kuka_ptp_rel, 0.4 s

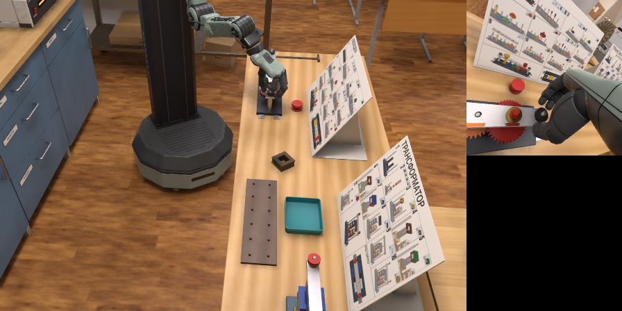R joints -4 28 84 16 -79 -25, 730 113 100, 0 -1 -100, 86 51 0, 39, tips 19 27 148, 30 85 150, 8 85 150, -13 48 80. Torso joints 681. Base. Camera 1962 -674 1053, -67 34 -66, 44 90 2

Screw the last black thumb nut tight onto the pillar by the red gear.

PTP_REL {A1 1.90, A2 2.73, A3 -4.52, A4 7.39, A5 -3.10, A6 -13.37}
